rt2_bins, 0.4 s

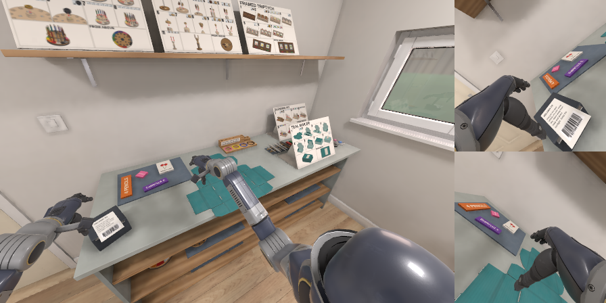R 677 -205 167, 43 7 -90, 89 14 44, 96, tips 15 -12 123, 21 106 124, 4 106 125, -13 107 122, -28 104 102. L 655 219 163, 44 -6 -90, -89 10 -44, 96, tips 15 12 123, 21 -106 124, 4 -106 125, -13 -107 122, -28 -104 102. Base. Head -30 31. Camera 110 -38 637, 74 -43 -52, -50 -86 1

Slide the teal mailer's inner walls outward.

0 128 127 127 128 128 128 0 128 128 128 128 128 128 128 128 128 128 128 128 128 128 128 128 127 128 128 128 128 0 128 128 128 128 128 128 128 128 128 128 128 128 128 128 128 147 63 126 128 128
